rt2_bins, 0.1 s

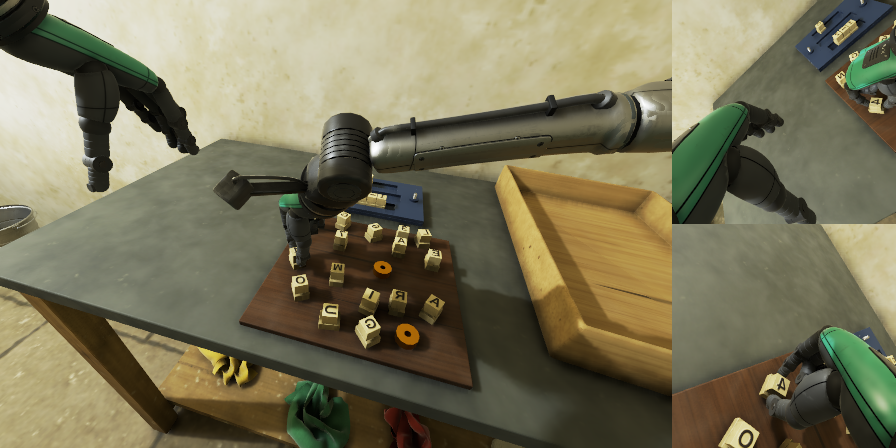R 583 -27 39, -1 1 -100, 96 27 -1, 12, tips 15 27 124, 16 65 126, 6 44 74, -10 40 66, -22 39 59. L 581 140 196, 0 0 -100, -88 48 0, 96, tips 15 12 123, 21 -106 124, 4 -106 125, -13 -107 122, -28 -104 102. Base. Head -10 14. Camera 261 -17 327, 79 -18 -58, -17 -98 7

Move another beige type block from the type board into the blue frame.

0 128 128 128 128 128 128 240 128 129 128 128 127 128 128 128 128 128 128 128 128 128 128 128 128 128 128 128 128 0 128 128 128 128 128 128 128 128 128 128 128 128 128 128 128 128 128 128 128 128
